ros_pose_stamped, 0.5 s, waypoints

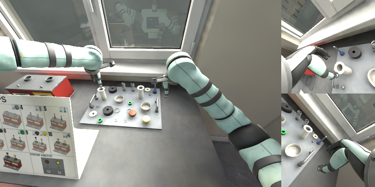R 598 -58 145, 0 0 -100, 100 4 0, 52, tips 13 7 105, 18 72 106, 4 72 105. L 646 299 139, 0 -1 -100, -70 -71 0, 53, tips 12 -7 105, 20 -72 105, 5 -72 105. Base. Head 6 30. Camera 192 12 486, 74 9 -67, 10 -99 -2
right_pose: {position: {x: 0.5983, y: -0.0575, z: 0.1454}, orientation: {x: 0.692, y: 0.722, z: -0.001, w: 0.002}}
right_gripper: {position: 0.0523}
right_thumb: {thumb_x: 0.0127, thumb_y: 0.0071, thumb_z: 0.1046}
right_index: {index_x: 0.0177, index_y: 0.0719, index_z: 0.1056}
right_middle: {middle_x: 0.0035, middle_y: 0.0722, middle_z: 0.1054}
left_pose: {position: {x: 0.6462, y: 0.2994, z: 0.1386}, orientation: {x: 0.926, y: -0.378, z: 0.001, w: 0.003}}
left_gripper: {position: 0.0528}
left_thumb: {thumb_x: 0.0123, thumb_y: -0.0067, thumb_z: 0.1050}
left_index: {index_x: 0.0202, index_y: -0.0717, index_z: 0.1052}
left_middle: {middle_x: 0.0053, middle_y: -0.0724, middle_z: 0.1053}
base: {forward: 0.0000, left: 0.0000, turn_left: 0.000}
head: {pan: 0.104, tilt: 0.525}

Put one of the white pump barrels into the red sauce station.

right_pose: {position: {x: 0.5982, y: -0.0592, z: 0.1453}, orientation: {x: 0.692, y: 0.722, z: 0.000, w: 0.001}}
right_gripper: {position: 0.0524}
right_thumb: {thumb_x: 0.0128, thumb_y: 0.0068, thumb_z: 0.1046}
right_index: {index_x: 0.0177, index_y: 0.0721, index_z: 0.1055}
right_middle: {middle_x: 0.0035, middle_y: 0.0718, middle_z: 0.1053}
left_pose: {position: {x: 0.6464, y: 0.2933, z: 0.1051}, orientation: {x: 0.926, y: -0.378, z: 0.001, w: 0.003}}
left_gripper: {position: 0.0531}
left_thumb: {thumb_x: 0.0123, thumb_y: -0.0065, thumb_z: 0.1050}
left_index: {index_x: 0.0202, index_y: -0.0720, index_z: 0.1052}
left_middle: {middle_x: 0.0053, middle_y: -0.0726, middle_z: 0.1053}
base: {forward: 0.0001, left: 0.0000, turn_left: 0.000}
